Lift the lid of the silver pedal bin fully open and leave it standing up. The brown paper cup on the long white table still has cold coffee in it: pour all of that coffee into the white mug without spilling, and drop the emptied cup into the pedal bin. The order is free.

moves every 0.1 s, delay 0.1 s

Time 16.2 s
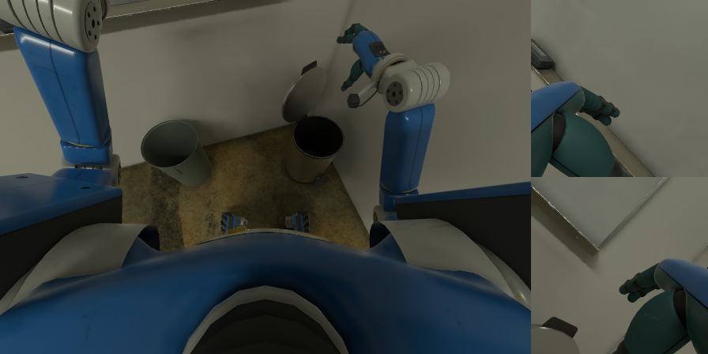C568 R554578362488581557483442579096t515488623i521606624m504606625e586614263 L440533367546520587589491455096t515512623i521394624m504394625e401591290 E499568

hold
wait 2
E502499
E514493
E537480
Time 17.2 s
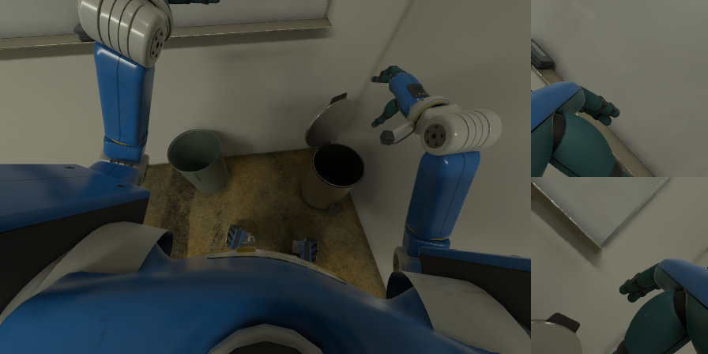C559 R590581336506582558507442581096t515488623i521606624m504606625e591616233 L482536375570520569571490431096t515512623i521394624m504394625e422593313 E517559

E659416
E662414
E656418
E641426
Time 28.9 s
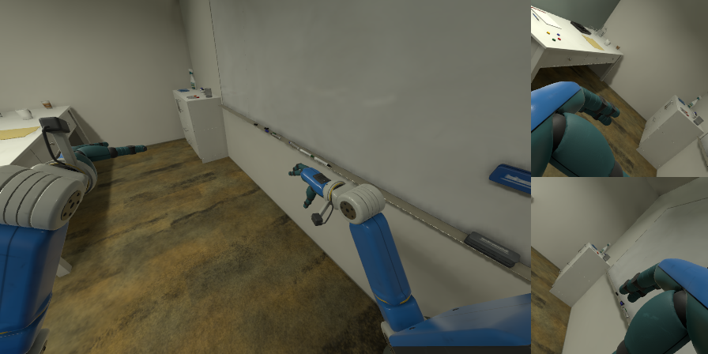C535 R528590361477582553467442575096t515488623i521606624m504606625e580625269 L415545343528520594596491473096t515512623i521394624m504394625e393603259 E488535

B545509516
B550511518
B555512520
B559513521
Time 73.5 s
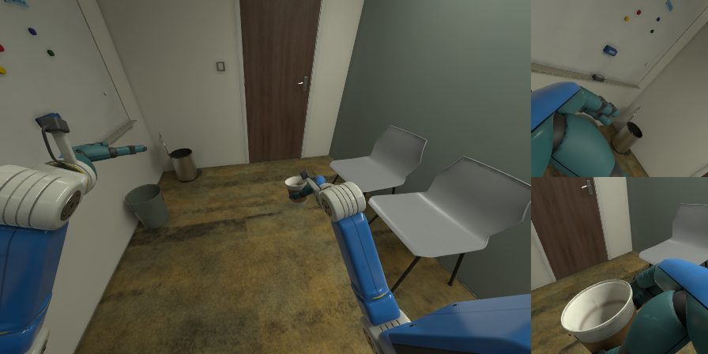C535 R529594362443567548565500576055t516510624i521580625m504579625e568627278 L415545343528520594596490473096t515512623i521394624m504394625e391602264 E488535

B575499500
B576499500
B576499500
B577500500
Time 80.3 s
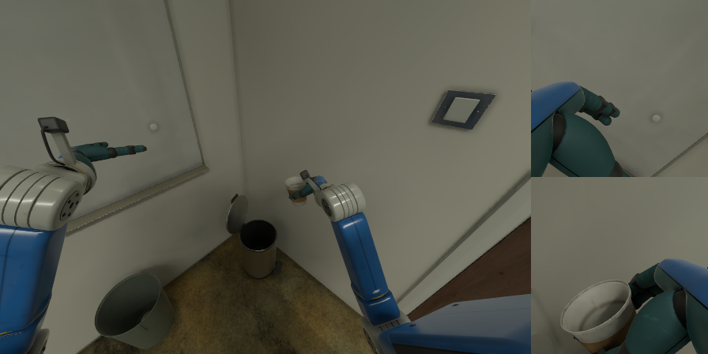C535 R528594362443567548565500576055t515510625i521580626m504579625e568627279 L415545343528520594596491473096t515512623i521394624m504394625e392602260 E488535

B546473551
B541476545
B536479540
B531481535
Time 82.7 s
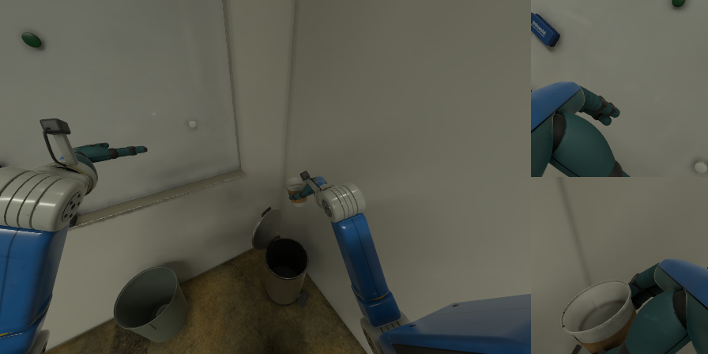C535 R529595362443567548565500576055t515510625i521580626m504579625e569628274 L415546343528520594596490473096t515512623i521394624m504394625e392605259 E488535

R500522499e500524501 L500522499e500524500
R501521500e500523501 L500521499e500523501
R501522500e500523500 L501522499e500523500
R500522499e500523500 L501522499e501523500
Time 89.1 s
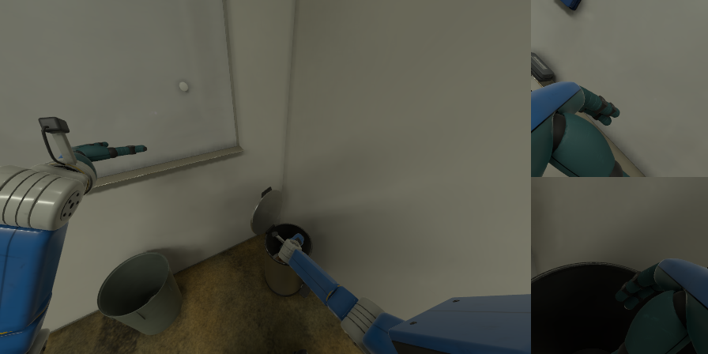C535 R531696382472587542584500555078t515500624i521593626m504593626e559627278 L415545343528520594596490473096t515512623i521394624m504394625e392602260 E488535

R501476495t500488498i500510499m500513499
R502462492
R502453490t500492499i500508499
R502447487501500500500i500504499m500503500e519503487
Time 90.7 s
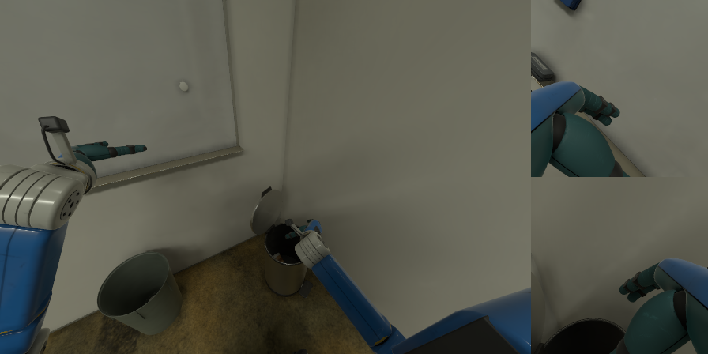C535 R534641360463575556583500555096t515488623i521606624m504607625e578631255 L415545343528520594596490473096t515512623i521394624m504394625e392602260 E488535

hold
hold
hold
hold
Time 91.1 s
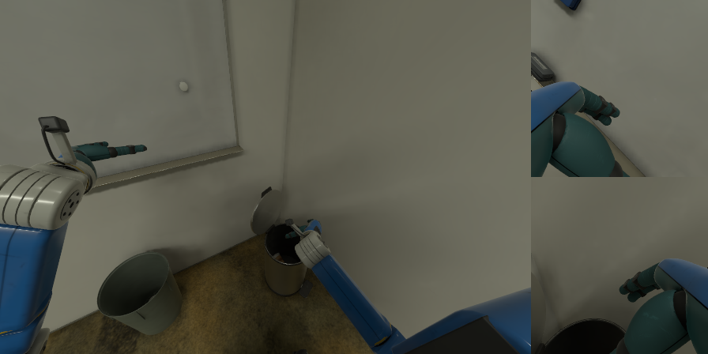C535 R534641360463575556583500555096t515488623i521606624m504607625e578631255 L415545343528520594596490473096t515512623i521394624m504394625e392602260 E488535

hold
hold
hold
hold
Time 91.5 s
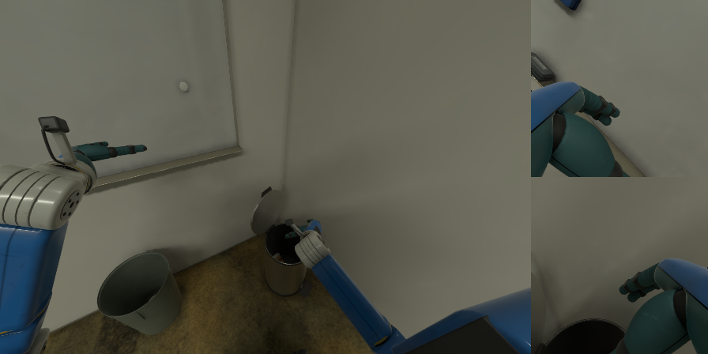C535 R534641360463575556583500555096t515488623i521606624m504607625e578631255 L415545343528520594596490473096t515512623i521394624m504394625e392602260 E488535

hold
hold
hold
hold
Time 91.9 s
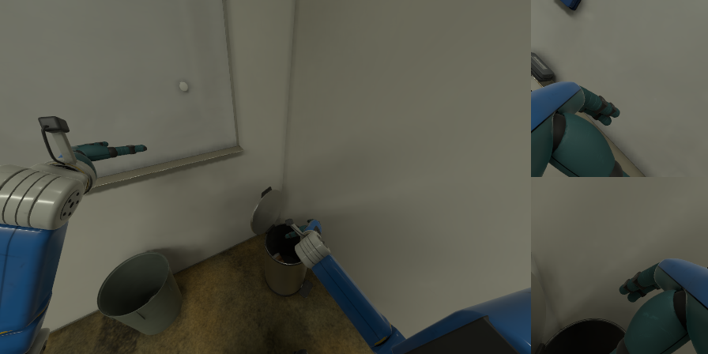C535 R534641360463575556583500555096t515488623i521606624m504607625e578631255 L415545343528520594596490473096t515512623i521394624m504394625e392602260 E488535

hold
hold
hold
hold
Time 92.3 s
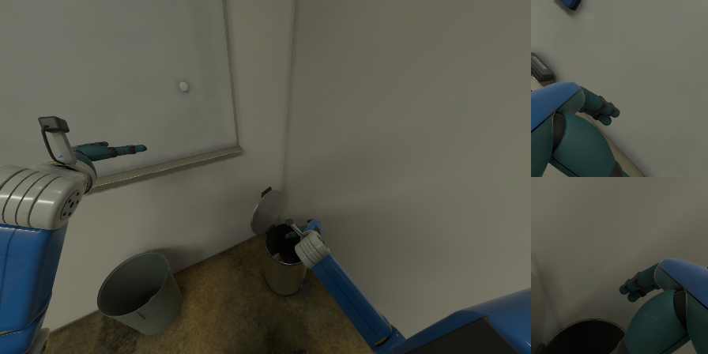C535 R534641360463575556583500555096t515488623i521606624m504607625e578631255 L415545343528520594596490473096t515512623i521394624m504394625e392602260 E488535

done
